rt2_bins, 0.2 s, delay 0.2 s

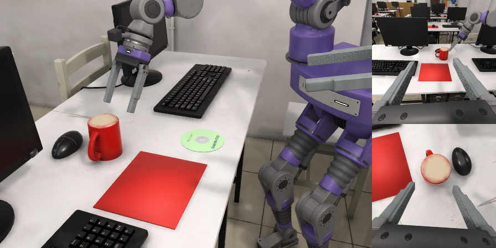R 649 -111 123, 44 17 -88, 36 -93 0, 80. L 459 306 307, 65 -72 -24, -72 -68 10, 80. Camera 866 647 487, -41 -77 -48, -88 47 0

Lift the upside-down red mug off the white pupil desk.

0 139 131 116 128 128 128 0 128 128 128 128 128 128 0
